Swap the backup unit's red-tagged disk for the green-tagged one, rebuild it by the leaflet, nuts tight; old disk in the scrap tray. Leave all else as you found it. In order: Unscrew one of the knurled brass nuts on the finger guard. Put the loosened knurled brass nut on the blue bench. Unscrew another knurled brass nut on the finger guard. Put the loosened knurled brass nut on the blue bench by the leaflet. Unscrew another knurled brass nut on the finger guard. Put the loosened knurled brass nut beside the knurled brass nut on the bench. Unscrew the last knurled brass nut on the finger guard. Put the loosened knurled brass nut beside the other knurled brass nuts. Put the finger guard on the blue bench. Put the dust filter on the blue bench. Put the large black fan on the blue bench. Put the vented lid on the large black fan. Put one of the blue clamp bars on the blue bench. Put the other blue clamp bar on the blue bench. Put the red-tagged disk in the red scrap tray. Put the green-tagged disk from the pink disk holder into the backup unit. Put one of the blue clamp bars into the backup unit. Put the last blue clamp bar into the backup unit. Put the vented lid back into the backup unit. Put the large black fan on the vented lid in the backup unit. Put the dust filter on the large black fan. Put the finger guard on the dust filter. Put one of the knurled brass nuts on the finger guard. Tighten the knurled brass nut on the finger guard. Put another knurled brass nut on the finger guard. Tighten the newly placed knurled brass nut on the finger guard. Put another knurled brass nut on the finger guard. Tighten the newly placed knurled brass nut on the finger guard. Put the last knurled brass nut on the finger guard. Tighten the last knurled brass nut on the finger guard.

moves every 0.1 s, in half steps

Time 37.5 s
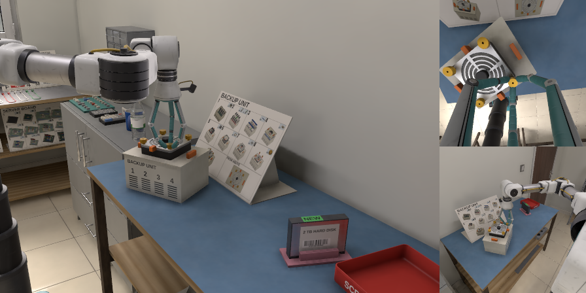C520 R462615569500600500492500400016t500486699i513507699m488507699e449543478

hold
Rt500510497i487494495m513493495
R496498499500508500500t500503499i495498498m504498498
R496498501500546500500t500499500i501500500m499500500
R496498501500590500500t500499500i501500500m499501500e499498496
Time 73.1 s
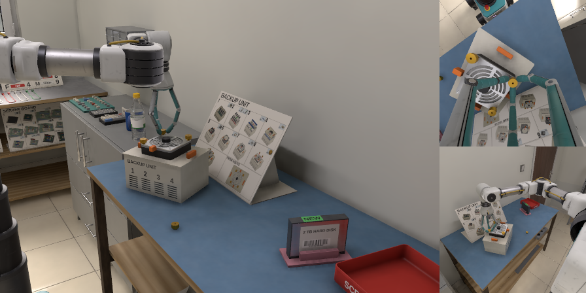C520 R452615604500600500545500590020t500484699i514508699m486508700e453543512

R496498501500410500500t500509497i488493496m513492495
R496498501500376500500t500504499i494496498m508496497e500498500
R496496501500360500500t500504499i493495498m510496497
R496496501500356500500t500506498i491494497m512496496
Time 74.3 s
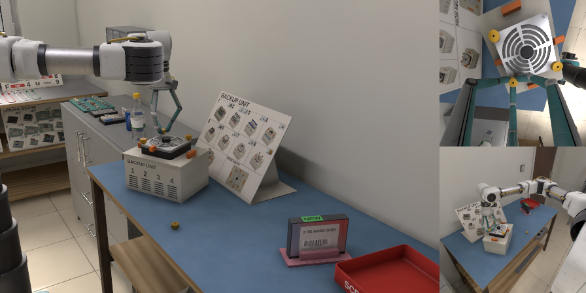C520 R452615604500600500404500473016t500486698i514507698m489507698e453541512

R498496500500354500500
R496494501500354500500i482491493m516492494e500496500
R498494500500356500500
R496492501500354498500
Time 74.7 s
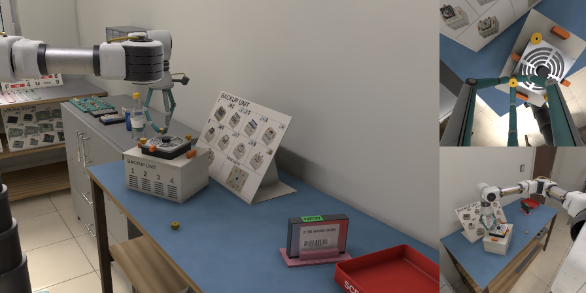C520 R452614604499600500445500417016t500486698i513507698m489507699e453541513

R496494501500362498500
R496494501500400500500
R498496500500444500500
hold
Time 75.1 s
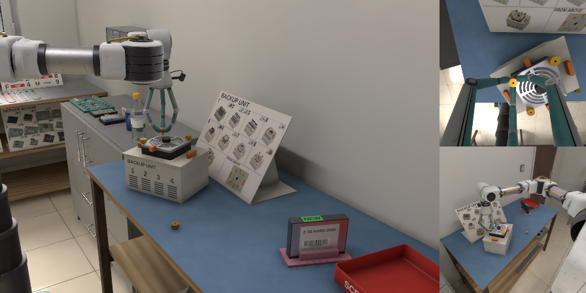C520 R452614604500600500505500400016t500486698i513507698m488507699e453541513

Rt500505499i487495496m510495496
hold
hold
R496492501t500506498e501490496
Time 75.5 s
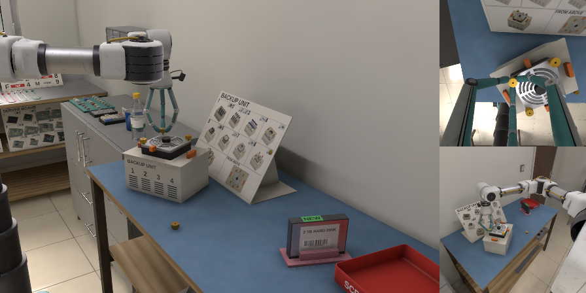C520 R452614604500600500506500400016t500486698i513507699m488507699e453541513

R496484501
R496476501
R496470499
R496472499
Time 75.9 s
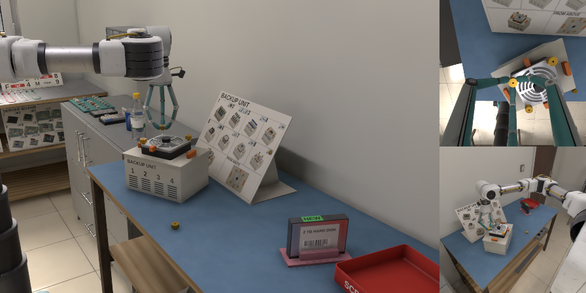C520 R452610604500600500506500400016t500486698i513507699m488507699e453538513

R498476500
R498484500
hold
hold
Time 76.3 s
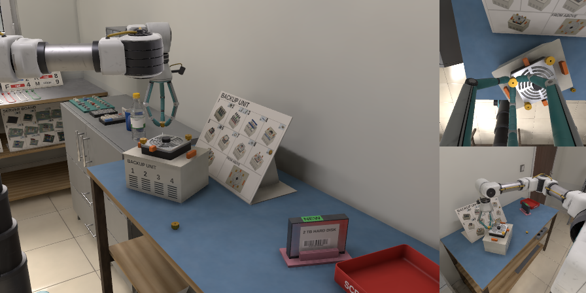C520 R452608604500600500506500400016t500486698i513507699m488507699e453537513

hold
R492494508500514500500
R488492516500532500500
R480490528500554500500
R474488536500572500500
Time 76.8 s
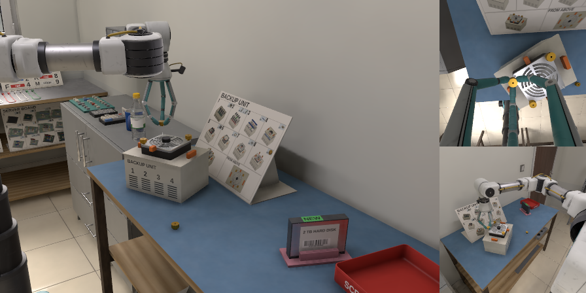C520 R451608606500600500492500400016t500486698i513507699m488507699e453537515

R468488545500592500500
R464490553500608500500e492494550
R459502558500622500500t500507498i485493494m513495495e490494556
R454516563500632500500t500509497i483492493m515493494
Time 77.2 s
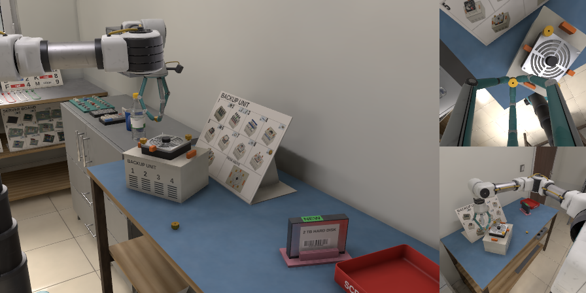C520 R446606614500600500440500420016t500486698i513507698m488507699e452536523

R453532566500638500500t500510497i482491493m517492494
R453542566500640500500
R457550565500636500500e482528565
R458560560500628500500e480532559
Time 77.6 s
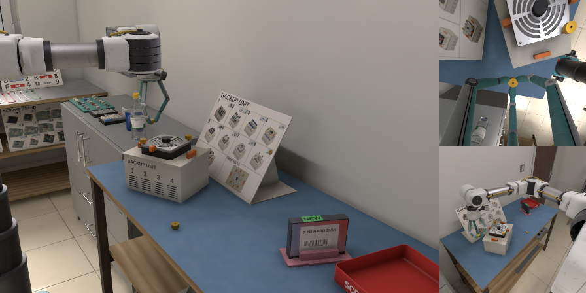C520 R439613625499600500401499484016t500486698i513507698m488507699e449539534

R463576555500618500500e479540555
R464592551500610498500
R465612550501606498500
R465624548501606498500
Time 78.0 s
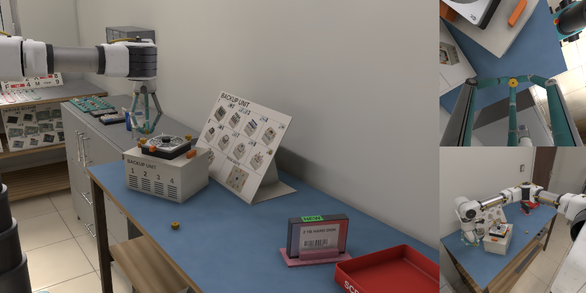C520 R434627633500600499412500547016t500486698i513507698m488507699e445547543

R467624548502600500500
R470616543502592500500e464572544
R474596536502574500500
R480576526502554500500
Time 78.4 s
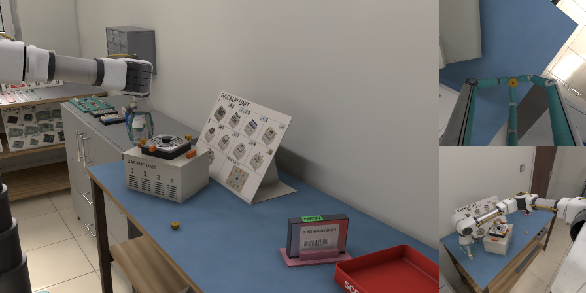C520 R429646641500600500448500585016t500486698i513507698m488507699e439559551

R487554514502534500500
R494538508t500505499i487494495m511496496
R496524501
R498516500
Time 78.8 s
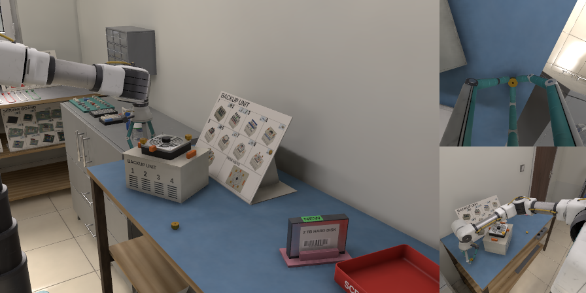C520 R428654643500600500461500592016t500485698i513507698m488507699e437564553

R496510501
R496508501
hold
hold
